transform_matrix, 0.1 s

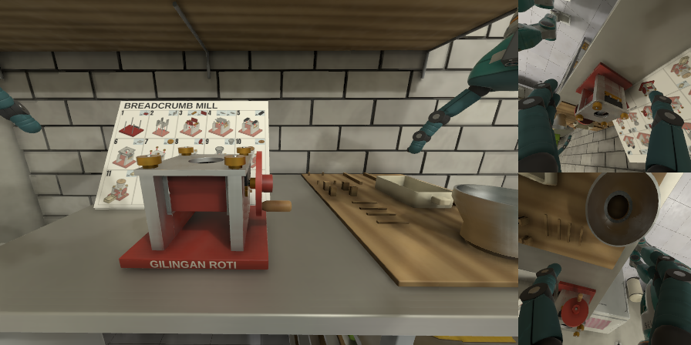R 314 -394 155, 6 23 -97, -100 -2 -7, 126, tips 0 -73 145, 12 72 147, -12 72 147. L 438 149 196, 11 -41 -91, 97 26 0, 126, tips 0 75 146, 12 -74 146, -12 -74 147. Base. Head -20 14. Camera 196 -32 186, 91 -33 -24, -34 -94 0
right matrix: 0.037 -0.997 0.063 0.314 -0.973 -0.021 0.231 -0.394 -0.229 -0.070 -0.971 0.155; gripper: 0.126; thumb: 0.000 -0.073 0.145; index: 0.012 0.072 0.147; middle: -0.012 0.072 0.147
left matrix: -0.230 0.967 0.111 0.438 0.877 0.255 -0.406 0.149 -0.421 0.004 -0.907 0.196; gripper: 0.126; thumb: 0.000 0.075 0.146; index: 0.012 -0.074 0.146; middle: -0.012 -0.074 0.147
base: 0.000 0.000 0.000
head: -0.349 0.245

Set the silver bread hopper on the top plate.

right matrix: 0.327 -0.944 0.033 0.305 -0.938 -0.320 0.135 -0.413 -0.117 -0.075 -0.990 0.157
left matrix: -0.227 0.968 0.110 0.438 0.878 0.253 -0.406 0.149 -0.421 0.004 -0.907 0.196; middle: -0.012 -0.074 0.146
